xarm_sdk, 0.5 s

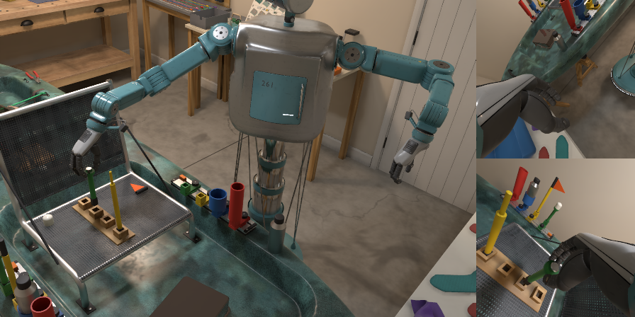R 579 -543 194, 3 4 -100, 87 -49 1, 28, tips 15 24 124, 24 67 125, 7 67 125. L 364 459 245, -24 20 -95, -73 61 31, 40, tips 15 -19 124, 24 -74 125, 6 -74 126. Base. Camera 1652 123 1066, -82 -14 -55, -21 98 6
right.set_servo_cartesian([579.3, -543.3, 194.1, 179.7, -2.9, 60.8])
right.set_gripper_position(246)
right.move_thumb(15.3, 23.8, 124.0)
right.move_index(23.9, 66.8, 125.2)
right.move_middle(6.6, 66.5, 125.3)
left.set_servo_cartesian([363.8, 458.8, 245.5, 161.9, 0.1, -129.8])
left.set_gripper_position(352)
left.move_thumb(15.4, -19.2, 124.4)
left.move_index(23.5, -74.2, 125.4)
left.move_middle(6.0, -73.8, 125.6)
base.move(0.0, 0.0, 0.0)

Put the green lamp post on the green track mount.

right.set_servo_cartesian([570.4, -529.2, 220.0, 181.2, -1.5, 60.3])
right.set_gripper_position(115)
right.move_thumb(15.3, 34.8, 122.0)
right.move_index(22.7, 61.8, 124.1)
right.move_middle(6.4, 60.6, 123.3)
left.set_servo_cartesian([363.9, 458.9, 245.2, 161.9, 0.1, -129.8])
left.move_thumb(15.5, -19.8, 124.0)
left.move_index(23.6, -74.2, 125.4)
left.move_middle(6.0, -73.2, 125.1)
base.move(0.0, -0.1, 0.0)
